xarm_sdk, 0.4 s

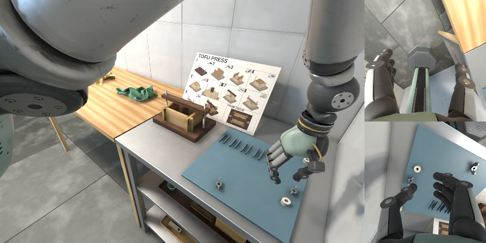R 50 -707 112, 2 2 -100, 43 90 3, 34, tips 0 -27 145, 23 25 146, 0 25 147, -23 25 146. L 485 -12 189, 0 0 -100, 0 -100 0, 126, tips 0 76 145, 23 -74 147, 0 -74 147, -23 -74 147. Base. Camera -195 -368 483, 81 -19 -55, -22 -97 0
right.set_servo_cartesian([50.1, -707.1, 111.7, 178.4, 0.3, 154.2])
right.set_gripper_position(230)
right.move_thumb(0.0, -26.7, 145.1)
right.move_index(23.0, 25.1, 146.4)
right.move_middle(0.0, 25.1, 146.6)
right.move_ring(-23.0, 25.0, 146.3)
left.set_servo_cartesian([485.3, -12.1, 188.9, -179.9, 0.1, 0.0])
left.set_gripper_position(850)
left.move_thumb(0.0, 75.7, 144.9)
left.move_index(23.0, -74.0, 146.6)
left.move_middle(0.0, -74.0, 146.6)
left.move_ring(-23.0, -74.0, 146.6)
base.move(0.0, 0.0, 0.0)

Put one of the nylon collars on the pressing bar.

right.set_servo_cartesian([24.5, -716.5, 73.0, 178.8, 0.0, 150.6])
right.set_gripper_position(229)
right.move_thumb(0.0, -26.7, 145.0)
right.move_index(23.0, 25.0, 146.4)
right.move_middle(0.0, 24.9, 146.7)
right.move_ring(-23.0, 24.7, 146.4)
left.set_servo_cartesian([485.4, -12.1, 188.8, -180.0, 0.1, 0.0])
base.move(-0.1, -0.1, 0.0)
